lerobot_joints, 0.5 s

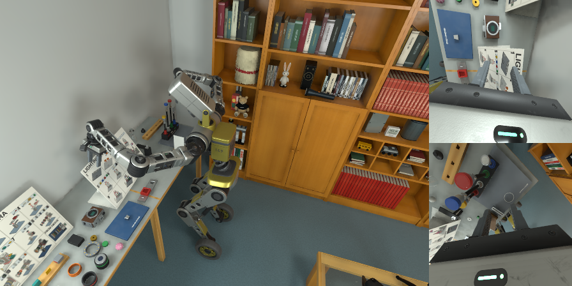R joints 128 70 -100 109 -69 109 82, 360 -331 311, 0 0 -100, -65 -76 -1, 42. L joints 119 59 -99 79 -92 104 -82, 495 428 323, 16 19 -97, 98 -17 13, 46. Torso joints 323. Base. Camera -357 1160 1227, 22 -75 -62, -95 -31 3
{"right_j1.pos": 127.6, "right_j2.pos": 70.4, "right_j3.pos": -100.0, "right_j4.pos": 109.5, "right_j5.pos": -69.0, "right_j6.pos": 109.3, "right_j7.pos": 81.9, "right_grip.pos": 38, "left_j1.pos": 119.1, "left_j2.pos": 58.8, "left_j3.pos": -98.5, "left_j4.pos": 78.7, "left_j5.pos": -92.1, "left_j6.pos": 103.5, "left_j7.pos": -82.3, "left_grip.pos": 42, "t1.pos": 322.8, "forward.pos": 0.0, "left.pos": 0.0, "turn_left.pos": 0.0}

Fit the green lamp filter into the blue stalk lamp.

{"right_j1.pos": 127.6, "right_j2.pos": 70.4, "right_j3.pos": -100.0, "right_j4.pos": 109.4, "right_j5.pos": -69.1, "right_j6.pos": 109.3, "right_j7.pos": 81.9, "right_grip.pos": 38, "left_j1.pos": 118.7, "left_j2.pos": 60.8, "left_j3.pos": -97.8, "left_j4.pos": 59.5, "left_j5.pos": -93.3, "left_j6.pos": 106.3, "left_j7.pos": -68.1, "left_grip.pos": 42, "t1.pos": 322.8, "forward.pos": 0.0, "left.pos": 0.0, "turn_left.pos": 0.0}
